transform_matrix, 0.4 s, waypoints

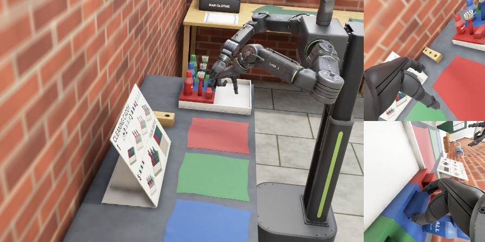R 519 -85 81, 52 1 -85, 0 100 1, 57, tips 13 5 104, 20 75 105, 5 75 105, -8 34 48, -18 34 44. L 450 346 252, 0 0 -100, -97 24 0, 81, tips 12 8 104, 20 -86 105, 5 -86 106, -9 -34 56, -18 -33 50. Base. Camera 455 1914 996, 9 -86 -50, -99 -13 4
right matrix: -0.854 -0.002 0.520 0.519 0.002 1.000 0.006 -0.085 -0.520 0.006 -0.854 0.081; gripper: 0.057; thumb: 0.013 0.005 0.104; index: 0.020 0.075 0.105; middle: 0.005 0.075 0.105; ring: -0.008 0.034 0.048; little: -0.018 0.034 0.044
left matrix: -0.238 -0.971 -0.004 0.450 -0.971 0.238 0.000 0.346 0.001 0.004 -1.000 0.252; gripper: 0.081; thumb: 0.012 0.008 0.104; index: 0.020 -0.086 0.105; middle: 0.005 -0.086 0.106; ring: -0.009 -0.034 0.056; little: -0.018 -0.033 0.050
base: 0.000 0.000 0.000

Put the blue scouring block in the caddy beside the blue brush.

right matrix: -0.855 -0.002 0.519 0.518 0.001 1.000 0.006 -0.085 -0.519 0.006 -0.855 0.081; gripper: 0.065; thumb: 0.013 0.000 0.104; index: 0.020 0.080 0.105; middle: 0.005 0.081 0.105; ring: -0.008 0.034 0.047
left matrix: -0.238 -0.971 -0.003 0.450 -0.971 0.238 0.000 0.347 0.001 0.003 -1.000 0.252; gripper: 0.080; index: 0.020 -0.086 0.106; middle: 0.005 -0.087 0.106; ring: -0.009 -0.033 0.055; little: -0.018 -0.033 0.049
